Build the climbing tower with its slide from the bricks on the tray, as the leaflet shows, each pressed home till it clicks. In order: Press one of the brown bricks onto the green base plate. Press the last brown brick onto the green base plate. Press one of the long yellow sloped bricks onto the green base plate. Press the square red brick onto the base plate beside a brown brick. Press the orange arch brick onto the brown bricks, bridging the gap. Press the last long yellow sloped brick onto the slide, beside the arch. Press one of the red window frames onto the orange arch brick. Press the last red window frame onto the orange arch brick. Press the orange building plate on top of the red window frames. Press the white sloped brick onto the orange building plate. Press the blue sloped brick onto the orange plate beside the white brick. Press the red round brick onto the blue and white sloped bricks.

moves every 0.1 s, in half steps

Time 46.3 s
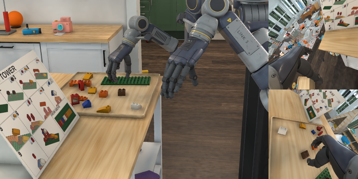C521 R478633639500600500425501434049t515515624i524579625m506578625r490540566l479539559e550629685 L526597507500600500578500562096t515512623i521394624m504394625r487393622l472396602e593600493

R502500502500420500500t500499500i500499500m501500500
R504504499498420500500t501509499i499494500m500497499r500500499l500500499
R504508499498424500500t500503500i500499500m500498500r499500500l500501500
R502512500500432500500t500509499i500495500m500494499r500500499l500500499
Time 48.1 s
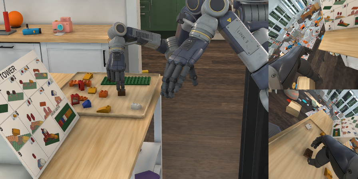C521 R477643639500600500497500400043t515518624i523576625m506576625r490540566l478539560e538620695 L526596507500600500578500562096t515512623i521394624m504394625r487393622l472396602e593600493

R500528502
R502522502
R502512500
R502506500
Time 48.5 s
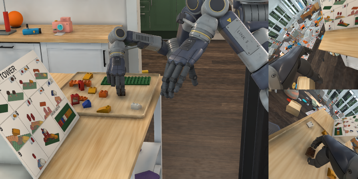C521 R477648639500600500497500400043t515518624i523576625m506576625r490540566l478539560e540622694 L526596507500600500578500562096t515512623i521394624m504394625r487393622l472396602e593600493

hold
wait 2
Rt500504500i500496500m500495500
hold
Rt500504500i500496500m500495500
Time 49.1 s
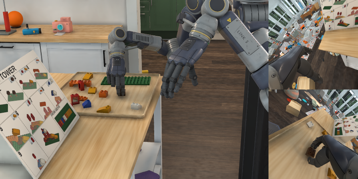C521 R477648639500600500497500400037t515521624i523573625m506573625r490540566l478539560e540622694 L526596507500600500578500562096t515512623i521394624m504394625r487393622l472396602e593600493

Rt500504500i500496500m500495500
Ri500496500m500495500
Rt500503500i500496500m500495500
Rt500499500i500496500m500499499
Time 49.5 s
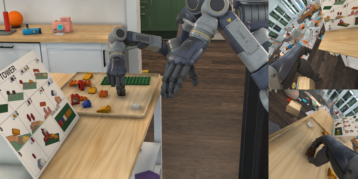C521 R477648639500600500497500400030t515523624i523568625m506568626r490540566l478539560e540622694 L526596507500600500578500562096t515512623i521394624m504394625r487393622l472396602e593600493

Ri500496500
Rt501508498i500497499m500495498r500500499l500500499
Rt503527493i499490497m499487496r500500497l501500498
Rt505540484i498483494m499481492l501500497
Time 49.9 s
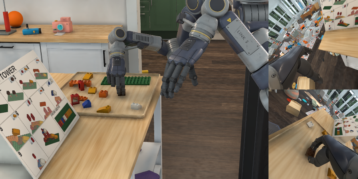C521 R477648639500600500497500400027t515524624i524566625m506566625r490540565l479539559e540622694 L526596507500600500578500562096t515512623i521394624m504394625r487393622l472396602e593600493

Rt505542481i497480493m499479491r500500497
R501488504t505542481i497479492m499478490r500500497l501500497
R502470508r500500497
R507460527r500500497l501500498
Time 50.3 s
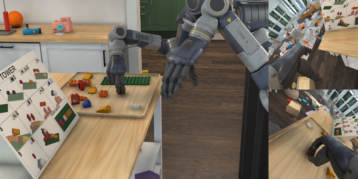C521 R477645640500600500497500400025t516526624i523566625m504565625r490540562l479539555e539621695 L526596507500600500578500562096t515512623i521394624m504394625r487393622l472396602e593600493

R514458560500502500500r500500497l500500498
R523464593500506500500
R528476617500506500500t503542480r500501497l500501498e544490536
R529490623500506498500e549478549
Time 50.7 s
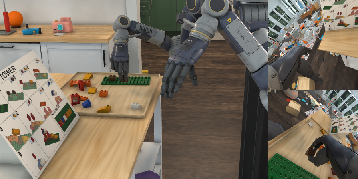C521 R481637658500600500494500400025t516526624i523566625m503565625r491540559l479539553e546619701 L526596507500600500578500562096t515512623i521394624m504394625r487393622l472396602e593600493

R526502617502506498500e547478544
R521512596502506500500r499501499l500501499e539490523
R515522562
R508524531
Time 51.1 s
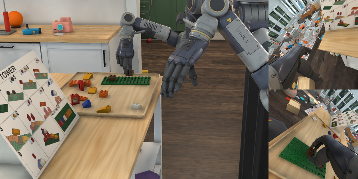C521 R486640679500600500490500401025t516526624i523566625m503565625r490541557l479541552e555617706 L526596507500600500578500562096t515512623i521394624m504394625r487393622l472396602e593600493

R504518511t502541481r500501499l500501499
R502510502
R502506500
hold
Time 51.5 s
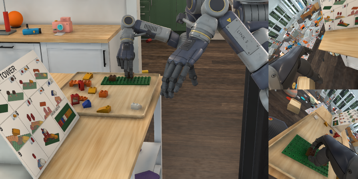C521 R486643680500600500490500401025t515526624i523566625m503565625r490542556l478542551e556618706 L526596507500600500578500562096t515512623i521394624m504394625r487393622l472396602e592600493

hold
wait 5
Rt502541481r500501500
R500502500500498500500
R500504498498492500500
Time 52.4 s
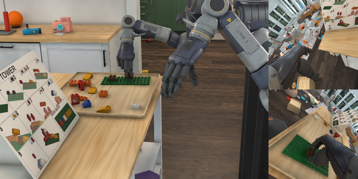C521 R486643680500600500490500400025t514526624i523566625m503565625r490543556l478542551e556618706 L526596507500600500578500562096t515512623i521394624m504394625r487393622l472396602e593600493

R500506498498490500500
R498508498
R497508496
R499506496m502477489
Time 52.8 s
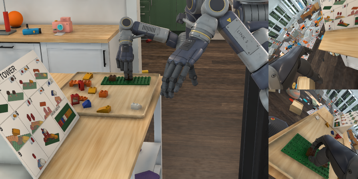C521 R485645679500600500495500400025t514526624i523566625m503565625r490543556l478542551e554617706 L526596507500600500578500562096t515512623i521394624m504394625r487393622l472396602e593600493

R500506498
R502510500
R502514502t502542481m496480491
R502520502
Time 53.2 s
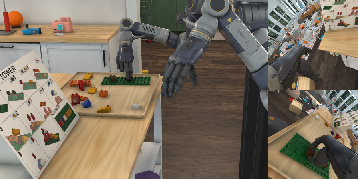C521 R485645679499600500494499400025t514525624i523565624m510565625r490543556l478542551e554618705 L526596507500600500578500562096t515512623i521394624m504394625r487393622l472396602e593600493

R502522502
R500522502t507542480m496479490
hold
hold
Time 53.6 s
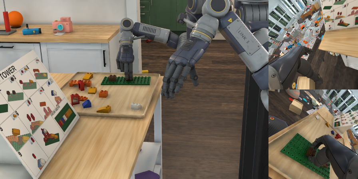C521 R485647679500600500495500400025t514525624i522565624m504565624r490543556l478542551e555618705 L526597507500600500578500562096t515512623i521394624m504394625r487393622l472396602e593600493

hold
R500508502t503525492i499489497m501488496
R500502502t500502500i500499500m501499500
R499502504t500499500i500501500m500501500
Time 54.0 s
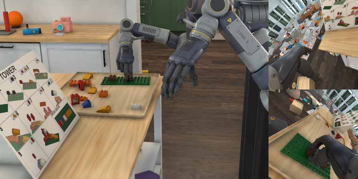C521 R485646679500600500495500400027t514524624i522566625m504565625r490543556l478542551e555618705 L526597507500600500578500562096t515512623i521394624m504394625r487393622l472396602e592600493

R501498504t500498500i500502500m500502500
R502482502t500497500i500503500m500503500
R501464496t500493500i500507500m500507500r500499502l500499501
R494456473500502500500t501494500i501508500m501507500l500498504e482486512
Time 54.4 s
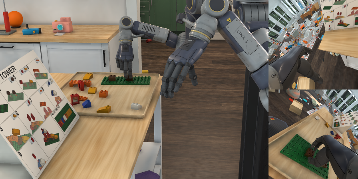C521 R485643679500600500495500400035t514520624i522570625m504569625r490543557l478542551e554617706 L526596507500600500578500562096t515512623i521394624m504394625r487393622l472396602e592600493

R487456447500506500500t501497500i501504500m502505500r500498506l500499503
R480462420500508500500t501501500r500499504l501499505
R473470397500510500500i501500500m501501500
R471478387500510500500m501501500r500500502l500500503
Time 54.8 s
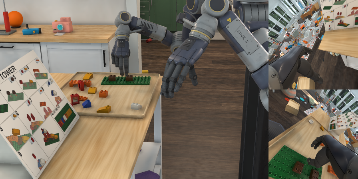C521 R480635662500600500489500401042t515518624i523574625m506574625r490541562l479540556e546616705 L526596507500600500578500562096t515512623i521394624m504394625r487393622l472396602e593600493

R473482385500510500500r500500502l500500502e445496480
R473488385500512500500r500500502l500500502e442494477
R471492385498512502500r500500502e441492471
R471496385498510502500r500500502
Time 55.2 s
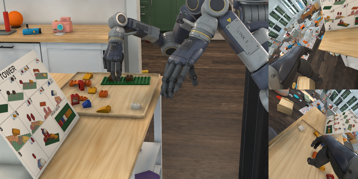C521 R474632637501600500481500402042t515518624i524575625m506575625r490541564l478540559e533615700 L526596507500600500578500562096t515512623i521394624m504394625r487393622l472396602e593600493

R471500385498510502500l500499501
R471504385500512500500r500499501
R471508387500512500500
R473514395498510502500
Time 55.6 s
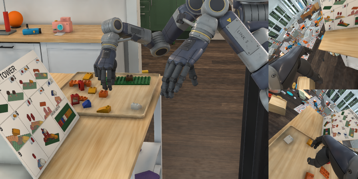C521 R467633612501600501473501404042t515518624i524575625m506575625r490540566l478539560e519612689 L526596507500600500578500562096t515512623i521394624m504394625r487393622l472396602e593600493

R476518409498508502500l501500500e458488453
R482524438498506502500
R489528465500504502500
R495524487
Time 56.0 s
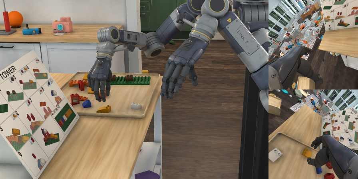C521 R463638596501600501469501405042t515518624i524575625m506575625r490540566l479539560e512610681 L526597507500600500578500562096t515512623i521394624m504394625r487393622l472396602e593600493

R500518500
R501510504
R501506504
hold
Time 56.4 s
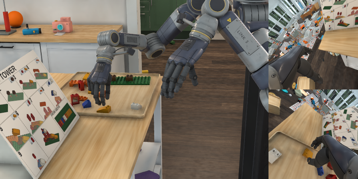C521 R463640596500600500469501405042t515518624i524575625m506575625r490540566l479539560e513611680 L526596507500600500578500562096t515512623i521394624m504394625r487393622l472396602e593600493

hold
hold
R502508502t500502500m500499500
R502518502t500509499i499497500m500496499r500501499l500500498
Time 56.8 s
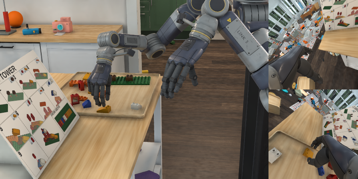C521 R463642596500600501469501405041t515519624i524575625m506575625r490540566l479539560e514612680 L526597507500600500578500562096t515512623i521394624m504394625r487393622l472396602e593600493

R502528502t500503500i500499500m500499500r500501500l500500499
R500530502t500509499i499496500m500496499r500500498l500501498
R500524502t500496501i500501501m500501501r500500501l500500501
R500514502
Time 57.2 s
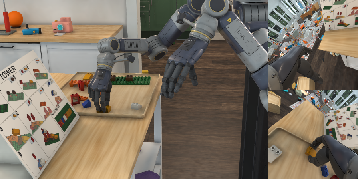C521 R463648596500600501469501405034t515524624i523573625m506572625r490540565l479539559e516614680 L526597507500600500578500562096t515512623i521394624m504394625r487393622l472396602e593600493

hold
Rm500501500
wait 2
Rt500506500i500494500m500495500
hold
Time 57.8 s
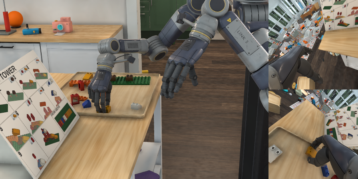C521 R463648596500600501469501405034t515522625i524571626m506571625r490540566l479539559e516614680 L526597507500600500578500562096t515512623i521394624m504394625r487393622l472396602e593600493

Rt500506500i500493500m500495500
Rt500505500i500493500m500495500
Rt500501500i500498500m500499500
Rt501516496i499492498m500494498r500500499l500500499
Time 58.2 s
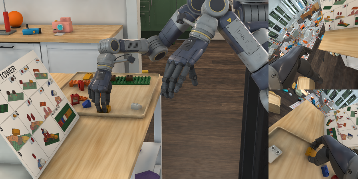C521 R463648596500600500469501405029t515524625i524567626m506568626r490540566l479539559e516614680 L526597507500600500578500562096t515512623i521394624m504394625r487393622l472396602e593600493

R502500502t503531489i498486495m499488495r500500497l501500497
Rt505540482i497480492m499482492
R502490502498502500500t505538483r500500497
R503476504498504500500t505538483i497478492m499480492r500500497l501500497
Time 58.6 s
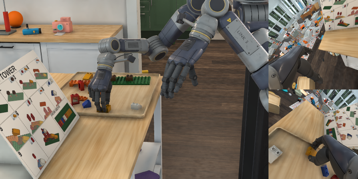C521 R463647596500600500468500405026t515528624i523568626m506568625r490540563l479539557e516614680 L526597507500600500578500562096t515512623i521394624m504394625r487393622l472396602e593600493

R507466513500512500500i498477492
R511466526500526500500r500500497
R519470543500542500500t504538483r499500497l500500498e533516524
R523474555500554500500
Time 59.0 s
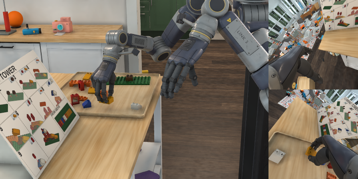C521 R466640603500600500446500416025t515527624i524567626m506568625r490540559l479539553e520616683 L526597507500600500578500562096t515512623i521394624m504394625r487393622l472396602e593600493

R527480562500562500500r500501497l500501498
R527484564500564500500
R527488564502564500500
R527490564502566500500r499501499l500501499
